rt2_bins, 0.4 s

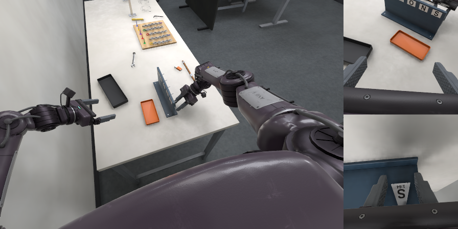R 574 -260 47, 5 71 -70, -100 7 0, 44. L 572 94 218, 35 -71 -61, -90 -43 -2, 110. Camera 121 -28 743, 49 -22 -84, -40 -92 0

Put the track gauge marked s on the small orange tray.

0 128 129 126 128 128 128 153 128 128 128 128 128 128 0
